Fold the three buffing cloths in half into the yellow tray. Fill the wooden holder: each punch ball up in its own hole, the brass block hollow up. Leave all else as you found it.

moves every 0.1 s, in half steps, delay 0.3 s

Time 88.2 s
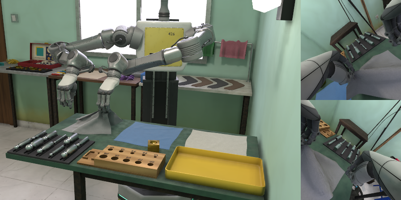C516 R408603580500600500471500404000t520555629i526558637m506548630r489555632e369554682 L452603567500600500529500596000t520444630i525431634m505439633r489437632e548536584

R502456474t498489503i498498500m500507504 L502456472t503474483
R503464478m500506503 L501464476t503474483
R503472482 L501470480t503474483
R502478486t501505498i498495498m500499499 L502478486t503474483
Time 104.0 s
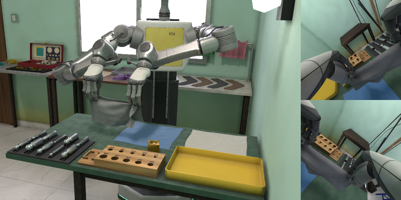C516 R443588557499600494471494404000t517541634i525554636m507557636r489552631e389578635 L487588543498600493529507595000t520444630i525431634m505439633r489437632e584523578

Rt501512496 Lt503474483e502526500
Rt501512496 Lt503474483e506582503
Rt501512496 Lt503474483e507630511
Rt501512496 Lt503474483e497644520
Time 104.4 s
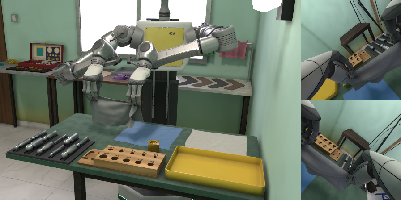C516 R443588557499600494471494404000t517541634i525554636m507557636r489552631e389578635 L487588543498600493529507595000t520444630i525431634m505439633r489437632e584523578

Rt501512496 L502500502t503474483e482642530
Rt501512496 Lt503474483e468638538
Rt501512496 Lt503474483e457632548
Rt501512496 Lt503474483e446624555
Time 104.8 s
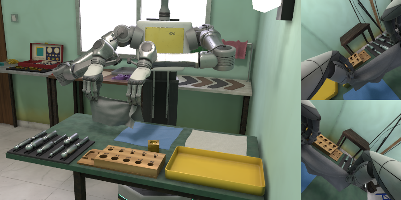C516 R443588557499600494471494404000t517541634i525554636m507557636r489552631e389578635 L487588543498600493529507595000t520444630i525431634m505439633r489437632e585544580

Rt501512496 Lt503474483e435612562
Rt501512496 Lt503474483e424600568
Rt501512496 Lt503474483e417586573
Rt501512496 L502498502t503474483e411572576
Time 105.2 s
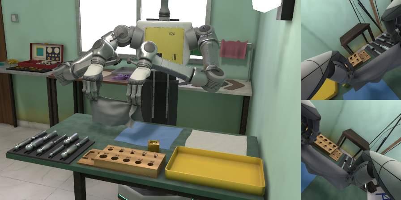C516 R443588557499600494471494404000t517541634i525554636m507557636r489552631e389578635 L487588543498600494529507595000t520444630i525431634m505440633r489437632e578570589

Rt501512496 Lt503474483e404558577
Rt501512496 Lt503474483e409542572
Rt501512496 L502500502t503474483e441522546
Rt501512496 Lt503474483
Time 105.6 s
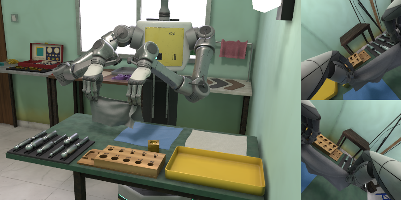C516 R443588557499600494471494404000t517541634i525554636m507557636r489552631e389578635 L487588543497600494529507595000t520444630i525430634m505440633r489437632e562588603

Rt501512496 Lt503474483
Rt501512496 Lt503474483
Rt501512496 Lt503474483
Rt501512496 L501498504t503474483
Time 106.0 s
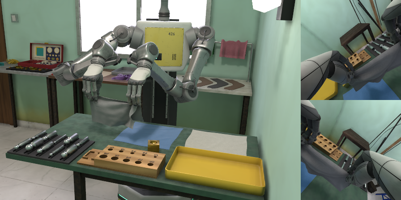C516 R443588557499600494471494404000t517541634i525554636m507557636r489552631e389578635 L487588543498600493529507595000t520444630i525430634m505440633r489437632e549594613

Rt501512496 Lt503474483
Rt501512496 Lt503474483
Rt501512496 L502498500t503474483
R505496497498500502500t501512496 L505496497t503474483
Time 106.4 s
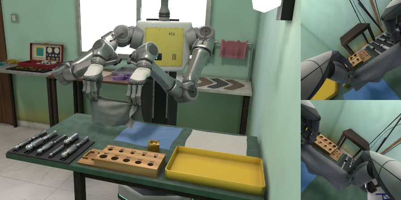C516 R443588557499600494471494404000t517541634i525554636m507557636r489552631e389578635 L487588543498600493529507595000t520444630i525430634m505440633r489437632e549594613

R510494489t501512496 L510494489498500502500t503474483e518492484
R515494482496500501500t501512496 L515494482496500501500t503474483e536488473
R519492476496500501500t501512496 L520494474494500501500t503474483e545484466
R525492469494500501500t501512496 L522492471494500501500t503474483e549482465
R527490465494500501500t501512496 L527490465494500503500t503474483e554478463
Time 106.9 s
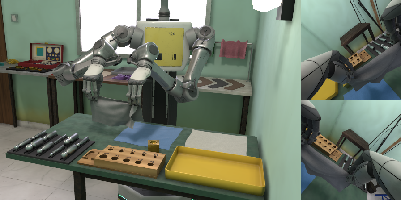C516 R443588556498600493471493405000t517541634i525554636m507557636r489552631e390578634 L488588542498600493529508595000t520444630i525430634m505440633r489437632e551593612

R530488460492500503500t501512496 L532490458494500503500t503474483e564474461
R535488452490500503500t501512496 L537488453491500505500t503474483i497522492e573468456
R542488447490500503500t501512496 L542488447489502505500t503474483e579462457
R546488444490500503500t501512496 L547488442489502505500t503474483m500507497e580458461
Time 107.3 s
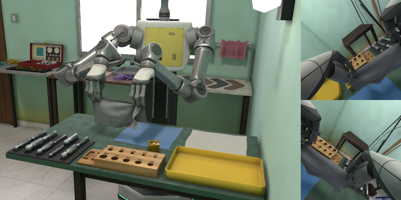C516 R448587549497599489471489405000t517541634i525554636m507557636r489552631e394578628 L492587536497599488529512595000t520444630i525430635m505440633r489437632e561590605

R549488440487500504500t501512496 L551488438489500505500t503474483e567464471
R551490438487500504500t501512496 L553488439489500505500t503474483
R555490439488500502500t501512496 L555490441489500505500t503473483
R555490441488500502500t501512496 L557492441489500505500t503473483
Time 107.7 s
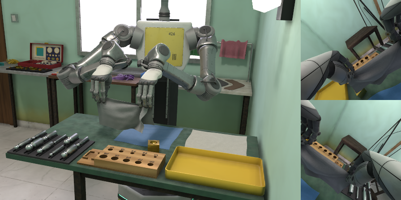C516 R455584538495598483471483406000t517541634i525554636m507557636r489552631e401578618 L499585524495598482529519594000t520444630i525430635m505440633r489437632e576582596

R556492443488500502500t501512496 L559494442489500505500t503473483
R558494444487498504500t501512496 L561496442487500504500t503473483
R560498444490498503500t501512496e554490459 L560498444488500502500t503473483i497523491
R562500446490500503500t501512496e556490459 L560498446490500503500t503473483
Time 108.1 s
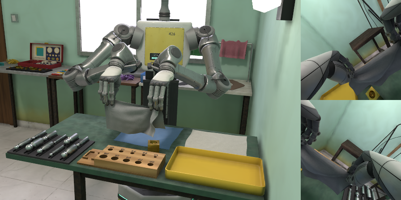C516 R464583526493597477472476407000t517541634i525554636m507557636r489552631e412578608 L508583513493597476528525593000t520444630i525430635m505440633r489437632e585579594

R562498446490500503500t501512496e558490462 L562498446489500505500t503473483m501507497r500501500
R562500446490500503500t501512496e561492466 L562500446489500505500t503473483
R564498446490500503500t501512496e563490468 L566498447490498503500t503473483
R564500448490500503500t501512496e563490470 L564498448492498503500t503473483
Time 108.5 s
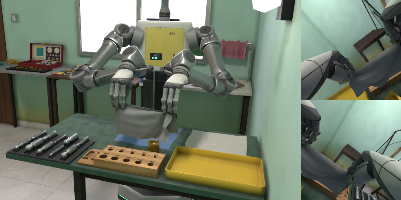C516 R477582512491595469473468409000t517541634i525554636m507557636r489552631e423576599 L522582498491594468528533590000t520443630i525430635m505440633r489437632e592578594

R564500450490500501500t501512496e565488471 L565500451492500503500t503473483
R565500453490500501500t501512496e566486473 L565500453492500503500t503473483
R567500453490498501500t501512496 L567500453492500503500t503473483
R567500455492498503500t501512496 L567500455492500503500t503473483
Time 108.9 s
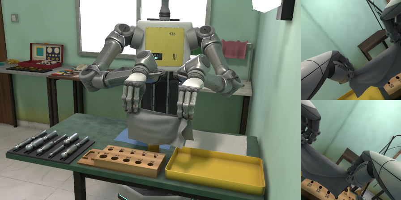C516 R490583500488592463473462412000t517541634i525554636m507557636r489552631e436574592 L534583487489592463527539588000t520443630i525430635m506440633r489438632e598576594

R567502457492500501500t501512496 L569500457492500503500t503473483i497524491
R568502461492500501500t501512496 L568500459492500501500t503473483
R566504465t501512496 L566502463494498501500t503473482m500508496
R559504468494500501500t501512496 L561504468496498501500t503473482
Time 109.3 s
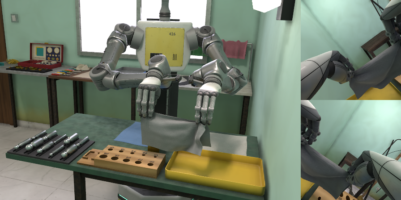C516 R504583490487590458474456414000t517541634i525554636m507557636r489552631e449570587 L548583476487590458526544586000t520443630i525429635m506440633r489438632e603573593

R552508473t501512496 L554506475496500501500t503473482
R547510478496500499500t501512496e561478494 L549508479t503473482
R543510482496498499500t501512496 L543510482496500501500t503473482
R536508485t501512496 L537508483t503473482
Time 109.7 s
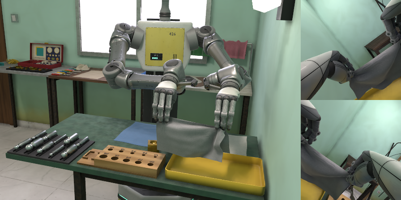C516 R517584481486588455475453416000t517541634i525554636m507557636r489552631e465566584 L561584468486588455526547584000t520443630i524429635m506440633r489438632e607570592

R530510488498500500500t501512496 L530506486t503473482
R526506489t501512496 L526504489t503473482
R519506493t501512496 L519504495t503473482
R512502498t501512496 L514502498t503473482
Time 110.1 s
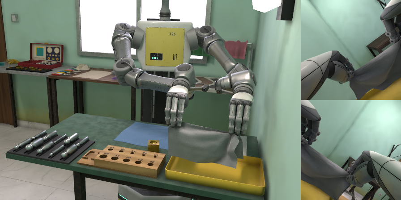C516 R527586477485587453475451416000t517541634i525554636m507557636r489552631e476563584 L571587463485587453525550583000t520443630i524429635m506440633r489438632e609567592

R506500501t501512496 L506498501498500500500t503473482
Rt501512496 Lt503473482
R497498504498500500500t501512496 L497498504t503473482
Rt501512496 Lt503473482
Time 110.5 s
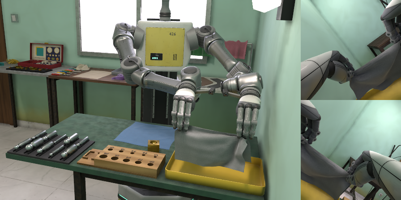C516 R531588474485587453475451417000t517541634i525554636m507557636r489552631e483561584 L576588461485587452525550583000t520443630i524429635m506440633r489438632e610565591

Rt501512496 Lt503473482
Rt501512496 Lt503473482
Rt501512496 Lt503473482
R495498503t501512496 L495498505t503473482
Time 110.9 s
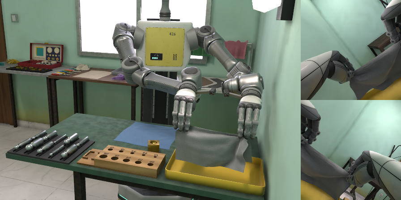C516 R532588474485587452475450417000t517541634i525554636m507557636r489552631e484561584 L576588460485586452525550583000t520443630i524429635m506440633r489438632e610565591

R493498505t501512496 L493498505t503473482
Rt501512496 L493498505t503473482
Rt501512496 Lt503473482
Rt501512496 Lt503473482
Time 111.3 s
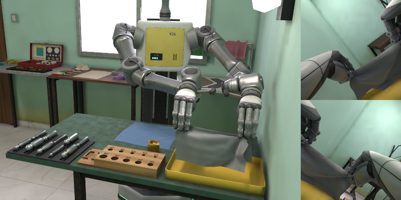C516 R532588474485587452475450417000t517541634i525554636m507557636r489552631e484561584 L576588460485586452525550583000t520443630i524429635m506440633r489438632e610565591

Rt501512496 Lt503473482
Rt501512496 Lt503473482
Rt501512496 L497496504t503473482
Rt501512496 Lt503473482e480504495
Rt501512496 Lt503473482e466514495
Rt501512496 Lt503473482e456520496
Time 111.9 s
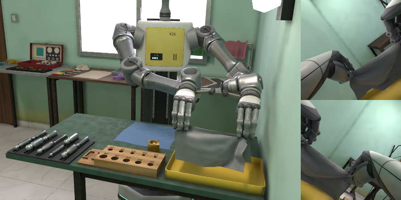C516 R531588474485587452475450417000t517541634i525554636m507557636r489552631e483561584 L576588461485586452525550583000t520443630i524429635m506440633r489438632e610565591

Rt501512496 Lt503473482e452518495
Rt501512496 Lt503473482e450516495
Rt501512496 Lt503473482
Rt501512496 Lt503473482e477500495
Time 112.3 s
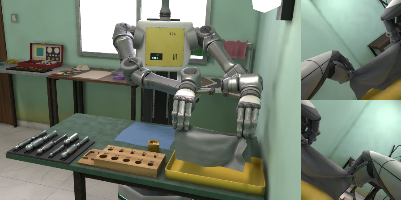C516 R531588474485587452475450417000t517541634i525554636m507557636r489552631e483561584 L576588461485586452525550583000t520443630i524429635m506440633r489438632e605569592

Rt501512496 Lt503473482
Rt501512496 Lt503473482
Rt501512496 Lt503473482
Rt501512496 Lt503473482
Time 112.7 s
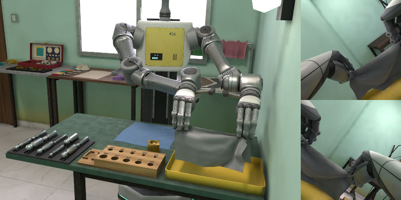C516 R531588474485587452475450417000t517541634i525554636m507557636r489552631e483561584 L575588461485586452525550583000t520443630i524429635m506440633r489438632e599572592

Rt501512496 Lt503473482
Rt501512496 Lt503473482
Rt501512496 Lt503473482
R495500503t501512496 L497500504t503473482
R495506503t501512496 L497506504t503473482
R498514502t501512496 L497514504t503473482
R498520502t501512496 L498520502t503473482
R498526502t501512496 L498526502t503473482
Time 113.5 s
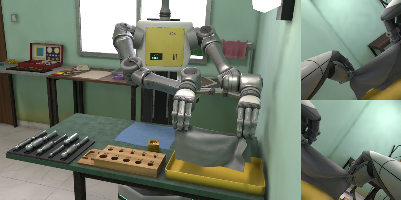C516 R531588474485587452475450417000t517541634i525554636m507557636r489552631e483561584 L575588461485586452525550583000t520443630i524429635m506440633r489438632e599572592

R497532504500500498500t501512496 L498530502t503473482
R497538504502500498500t501512496 L497536504502500498500t503473482
R497540504t501512496 L497538504t503473482
R497540506502500498500t501512496 L497540506502500498500t503473482
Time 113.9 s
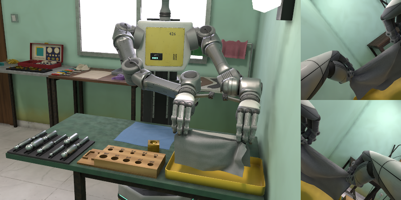C516 R531592474485587452475450417000t517541634i525554636m507557636r489552631e484563585 L575593460485586452525550583000t520443630i524429635m506440633r489438632e598573592

R499538508502500498500t501512496 L499540508502500498500t503473482
R500536514502500498500t501512496 L500536514504500499500t503473482
R503534521504500499500t501512496 L503534523504498499500t503473482
R502532527504500499500t501512496 L506532527504498499500t503473482
